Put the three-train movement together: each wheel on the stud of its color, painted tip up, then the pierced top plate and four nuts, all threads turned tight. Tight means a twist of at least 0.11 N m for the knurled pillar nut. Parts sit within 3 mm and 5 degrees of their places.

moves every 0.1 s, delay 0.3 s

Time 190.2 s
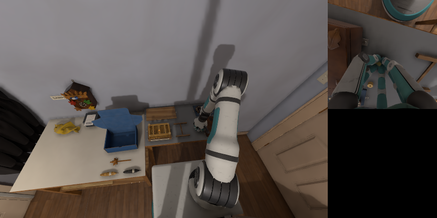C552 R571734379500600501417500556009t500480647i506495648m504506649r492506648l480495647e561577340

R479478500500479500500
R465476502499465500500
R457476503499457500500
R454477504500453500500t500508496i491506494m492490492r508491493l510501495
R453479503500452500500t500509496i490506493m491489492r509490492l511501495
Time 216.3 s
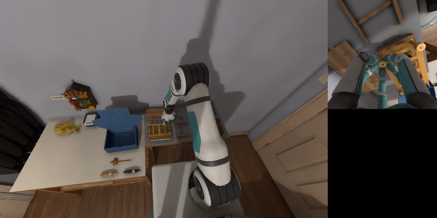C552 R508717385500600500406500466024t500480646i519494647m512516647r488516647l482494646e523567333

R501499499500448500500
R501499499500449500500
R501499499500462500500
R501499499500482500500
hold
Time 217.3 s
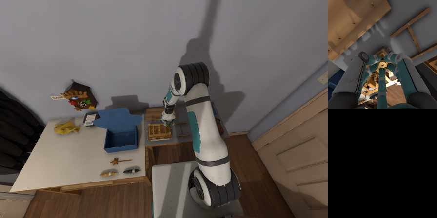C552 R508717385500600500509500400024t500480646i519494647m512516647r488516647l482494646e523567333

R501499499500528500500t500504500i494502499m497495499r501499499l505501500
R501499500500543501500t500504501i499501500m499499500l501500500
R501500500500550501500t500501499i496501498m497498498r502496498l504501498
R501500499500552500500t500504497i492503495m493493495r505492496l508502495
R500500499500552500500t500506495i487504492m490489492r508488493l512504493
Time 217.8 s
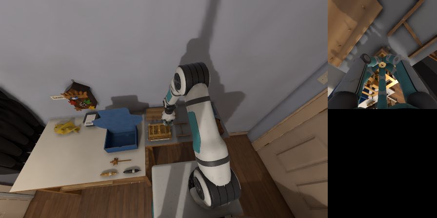C552 R508717384500600500485500401015t500485647i514495647m510512647r491513647l485495647e523567333

R500499499500552500500t500507496m490489492l512504493
R501499500500552500500t500507496i488505492l511505493
R501499500500552500500i488505493m490491493
R501499500500552500500
R501499500500552500500
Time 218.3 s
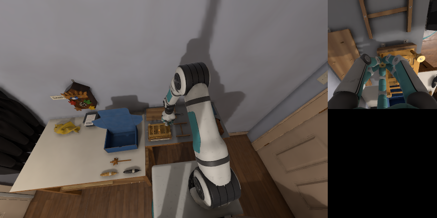C552 R508717384500600500411500455012t500486646i513495647m510510647r492511646l487495646e523567333

R501499500500552500500
R501499500500551500500
R501499500501551500500
R501499500501552500500
R501499500500552501500
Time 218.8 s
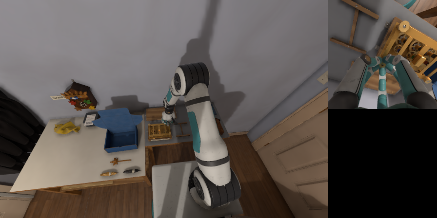C552 R508717385500600500412500547012t500486646i513495647m510510647r492511646l487495646e523567334

R501499500500552501500m489492493r507491494l510506494
R501499500500552500500
R501499500500552500500
R501499500500552500500
R501499500500552500500
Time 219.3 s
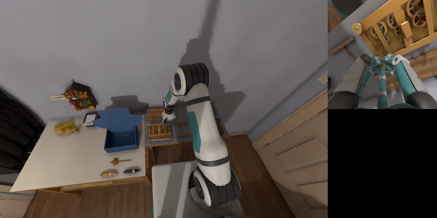C552 R508717385500600500488500599012t500486646i513495647m509510647r492511646l486495646e523567334

R501499500500552500500
R501499499501552500500
R502499499501552500500
R502499499500552501500
R501499499500552501500
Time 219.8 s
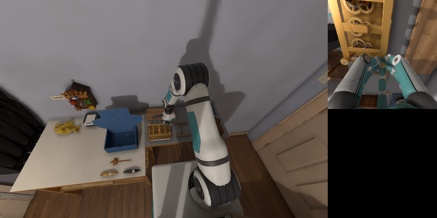C552 R508717385500600500575500566012t500486646i513495646m509511647r491511646l486495646e522567334

R501499499500551500500
R501499499500551500500
R501499499500552500500
R501499499500552500500
R501499499500538500500
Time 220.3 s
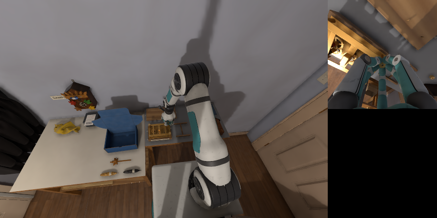C552 R508717384500600500597500476012t500486646i513495646m509511647r491511646l486495646e522567333

R501499499500518500500
hold
hold
Ri490504494
R501499499501499500500t500503498i495502497m495496497r503496497l505503497
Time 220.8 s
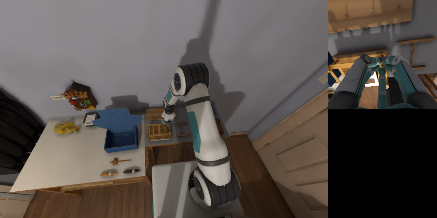C552 R508717384500600500556500417012t500486646i513495646m509511647r491511646l486495646e522567333

R501499499501497500500t500499500i499500500m500500501r500500501l500500501
R501499499500493500500i501500500m500501500r500501500l499500500
R501499499500487500500t500499500r500501500
R501499499500472501500t500499500i501500499m500501499r500501499l499500499
R501499499500457501500t500498500i501499499m501501499r499501499l498500499
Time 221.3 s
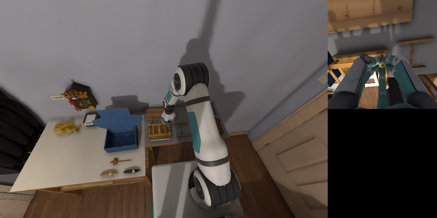C552 R508717385500600500558500419015t500485646i514495647m510512648r491512647l485495647e522567333

R501499499500450500500t500497499i502498499m502502499r498502499l497499499
R501499499500448500500t500498500i502499500l498499500
R501499500500448500500
R502499500500448500500i502500501m501502501l499500501
R501499499500448500500
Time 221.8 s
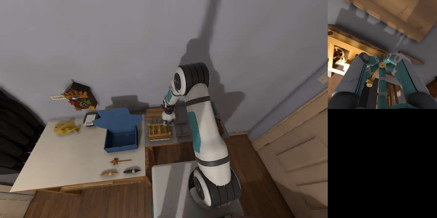C552 R508717384500600500596500473019t500482645i516494646m511514646r489514646l483494646e523567333

R501499499500449500500t500499500i501500500m500501500
R501499499501449500500t500499501r500501501
R501499499500448500500
R501499499500448500500
R501499499500448500500
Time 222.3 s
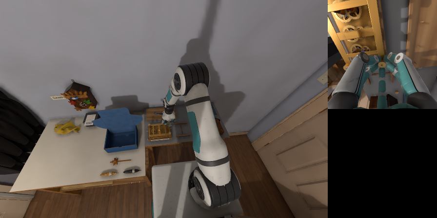C552 R508717385500600500577500564022t500481646i518494647m512516647r488515646l481494647e522567333

R502499499500448500500
R501499499500448500500
R501499499500449500500
R501499499500449500500
R501499499500448500500
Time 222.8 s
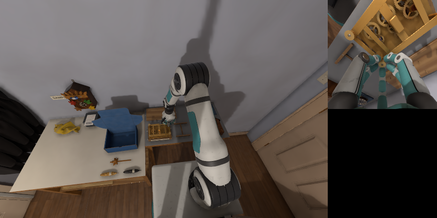C552 R508717385500600500491500600023t500481647i518494646m511516646r488516647l481494647e523567333

R501499499500448500500
R501499499500448500500
R501500499500448500500
R501500499500448500500
R501499499500448500500
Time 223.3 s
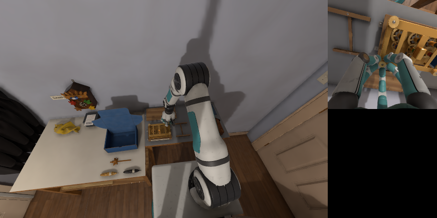C552 R508717384500600500413500550023t500481647i518494646m511516646r488516647l481494647e523567333

R501498499501448500500
R501499499501449500500
R501499499500449500500
R501499500500448500500
R501499500500448500500
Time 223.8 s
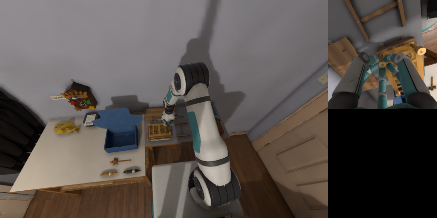C552 R508717384500600500410500457023t500481647i518494646m511516646r488516647l481494647e523567333

R502499499500448500500
R501499499500449500500
R501499499500462500500
R501499499500482500500
hold
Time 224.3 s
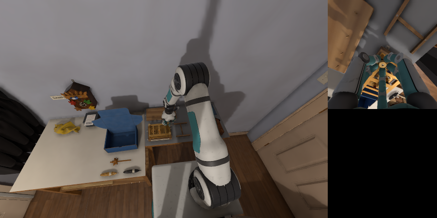C552 R508717385500600500484500401023t500481647i518494646m511516646r488516647l481494647e523567333

hold
R501499499501502500500t500503499i498500500m499499500r502498499l503501499
R501499499501503500500t500506499i496501500m497496500r504495499l505502499
R501499499500506500500t500505500l505502500
R501499499500513501500t500504500i495502500m497496500r503496500l504501500
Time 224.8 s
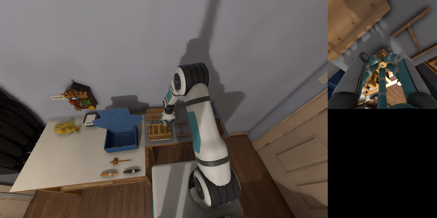C552 R508717385500600500509500400023t500481647i518494646m511516646r488516647l482494647e523567333

R501500499500528501500t500499500i495502500r499500500l505501500
R502500499500543500500t500502499i496502498m497497498r502496498l504501498
R501500499500550500500t500506497i492503495m494493495r505492495l508502495
R501500499500552500500t500509496i488504492m492490493r508489493l512503492
R501499499500552500500
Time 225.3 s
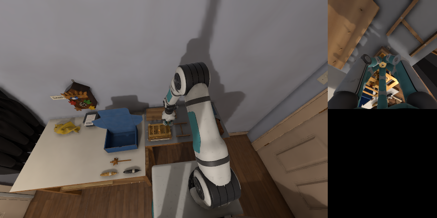C552 R508717385500600500477500403016t500485647i514495648m510513647r491513647l486496647e523567333

R501499499500552500500t500507496m492491493
R501499499500552501500i489505493
R501499499500552501500
R501499500500552500500
R500499500500552500500
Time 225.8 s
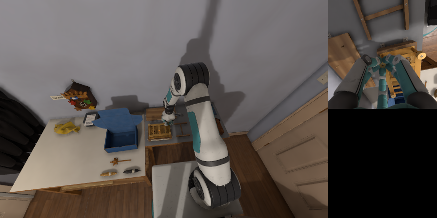C552 R508717384500600500407500463012t500487646i513495646m509511646r492512646l486496646e522567333

R500499500500552500500
R501499500500552501500
R501499500500552501500
R501499500500552500500
R501499500500551500500
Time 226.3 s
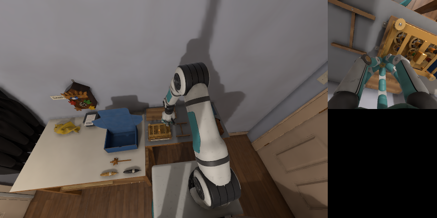C552 R508717384500600500417500556012t500486646i514495646m509511646r492511646l486496646e522567334

R501499500500551500500
R501499500501552500500
R501499500501552500500
R501499500500552501500t500508495l511502494
R501499500500552501500
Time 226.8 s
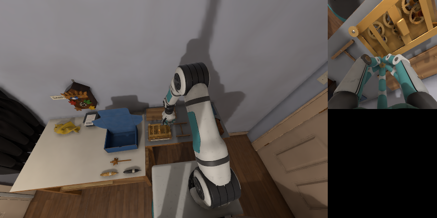C552 R508717384500600500498500600012t500486646i514495646m509511646r492511646l486496646e523567334

R501499500500552500500
R501499500500552500500
R501499500501552500500
R501499500501552500500
R501498500500552500500
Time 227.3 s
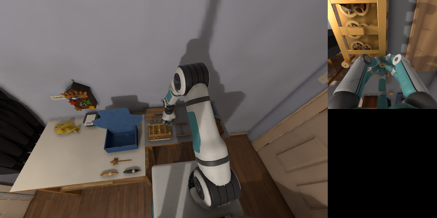C552 R508717384500600500581500559012t500486646i513495646m509511646r491511646l486496646e523567334

R501499500500552501500
R501499500501552500500
R502498499501551500500i490505494m493492494r509491493
R501499499500551500500
R501499499500539500500
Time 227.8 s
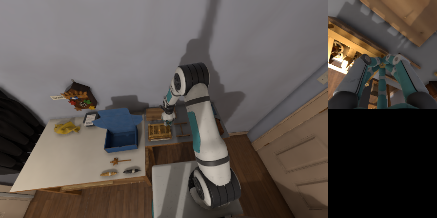C552 R508717385500600500594500466012t500487645i513495646m509511646r491511646l486496646e523567334

R501498499500518500500
hold
hold
hold
hold
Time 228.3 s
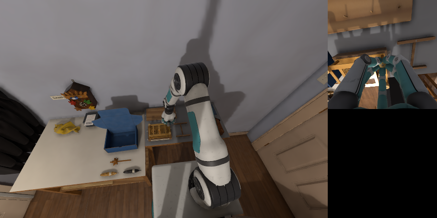C552 R508717384500600500556500417012t500487645i513495646m509511646r492512646l486496646e522567333

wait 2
R501498499500499500500t500506497i493503496m495494496r506493495l507502496
R501498499500497500500t500502499i498501499m498498499r502498499l502500499
R501498499500494500500t500499500i501500500m500501500r500501500l499500500
R501498499500487500500r500501500
R501498499500472501500t500499500m501501500r500501500l499500500
R502499499500457501500i501500499m501500499r500501499
R502499499501450500500t500498499i502499499m502501499r499502499l498499499
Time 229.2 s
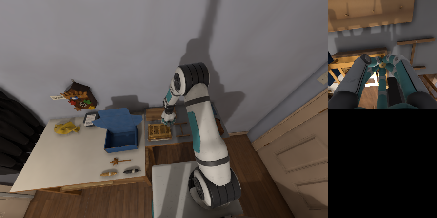C552 R508717384500600500560500420014t500486646i515495647m509512647r491512647l485496646e522567333

R501499499501448500500t500498499i502499500l498499500
R501499499500448500500m501501500r499501500
R501499499500448500500r499501500l498499500
R501500499500448500500t500499501i501500500m500501500
R501499499500448500500t500499501m500501500
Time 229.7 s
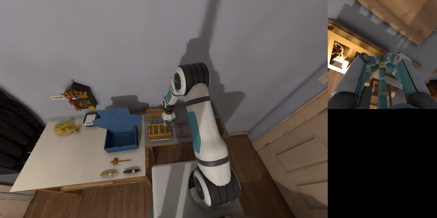C552 R508717384500600500598500483019t500483645i516494646m511514646r490514646l483495646e523567333

R501499499500449500500m500501501r499501501l499500501
R501499499500449500500t500499501i501500501m500501501
R501499499500448500500
R501499500500448500500
R501499500500448500500
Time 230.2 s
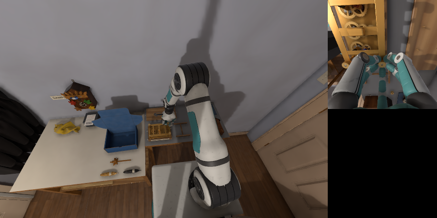C552 R508717384500600500570500571022t500482646i517494646m511515646r489515646l482494646e523567333

R502499499500448500500
R501499499500448500500
R501499499501449500500
R501499499501449500500
R501499499500448500500
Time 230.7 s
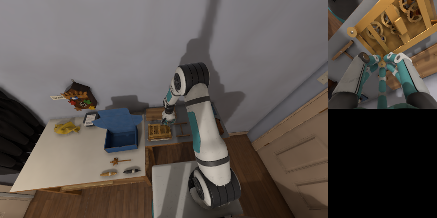C552 R508717385500600500482500598023t500481647i518494647m511516647r488516647l481494647e523567333

R501499499500448500500
R501499499500448500500
R501499499500448500500
R501499499500448500500
R501499499500448500500
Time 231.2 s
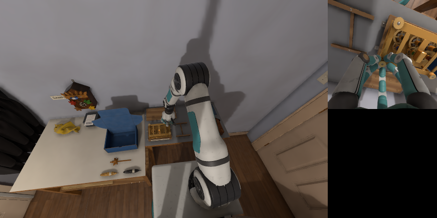C552 R508717385500600500409500541023t500481647i518494647m511516647r488516647l481494647e523567333

R501499499501449500500
R501499499501449500500
R501499499500448500500
R501499499500448500500
R502499499500448500500
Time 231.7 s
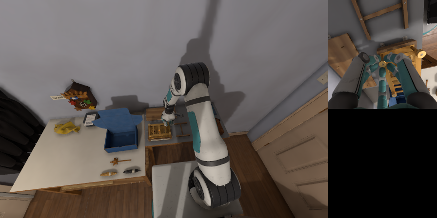C552 R508717385500600500414500449023t500481647i518494647m511516647r488516647l481494647e523567333

R502499499500448500500
R501499499501462500500
R501499499501483500500
R501499499500496500500
hold
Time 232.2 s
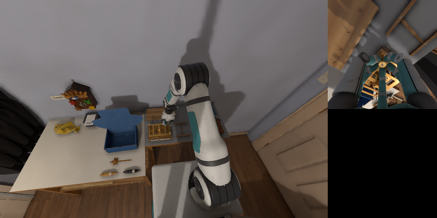C552 R508717384500600500494500400023t500481647i518494647m511516647r488516647l481494647e523567333

Rt500501500i499501500r501499500l501500500
Rt500504500i496502500m498497500r503496500l504501500
R501499499500502500500t500505500i494502500m497496500r503495500l506501500
R501499499500505500500t500506500m497496500r504495500l506502500
R501499499500509500500t500506499i494502499m497495499r504495499l506502499
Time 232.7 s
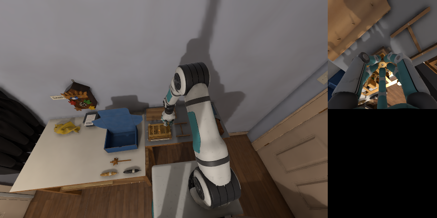C552 R508717384500600500509500400023t500481647i518494647m511516647r489516647l481494647e523567333

R501499499500522500500t500502499i497501499m499499499r502497499l502501499
R501500499500538500500t500504497i492503495m496495496r504493495l507502496
R501500499500548500500t500507495i488505492m493491493r507489492l511503493
R501499499500551500500t500510494i486506491m491490492r508488491l513503492
R501499499501552500500t500509495m492491493
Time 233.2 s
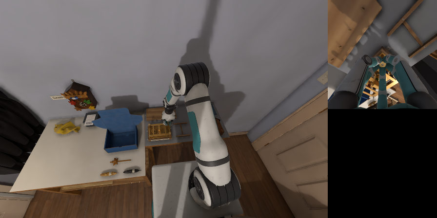C552 R508717384500600500484500401015t500485647i514495648m510512647r491513648l486496648e523567333

R501499499501552500500m492491494r508489493
R501498499500552501500l512502493
R501499499500552501500
R501499499500552500500
R501498499500552500500
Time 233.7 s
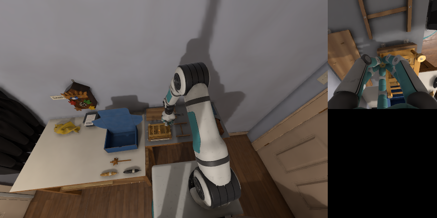C552 R508717384500600500410500456013t500486646i513495647m509511646r491512647l487496646e522567333

R501499500500552500500
R501499500500552501500
R500499500500552501500
R501499500500552500500i488507492l513502493
R501498500500551500500
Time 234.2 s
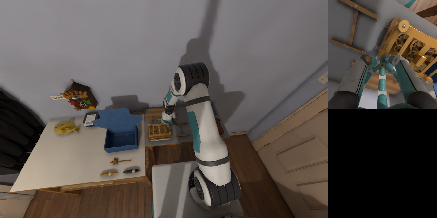C552 R508717384500600500413500549013t500486646i513495647m509511646r491512647l487496646e522567333

R501499500500551500500
R501499500500552500500
R501498500500552500500
R501499500501552501500
R501499500501552501500
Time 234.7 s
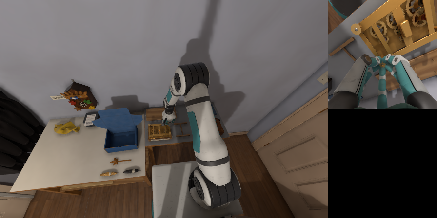C552 R508717384500600500490500600013t500486646i513495647m508511646r491512647l487496647e523567334

R501498500500552500500
R501499500500552500500
R501499500500552500500
R501498500500552500500
R501499500500552500500
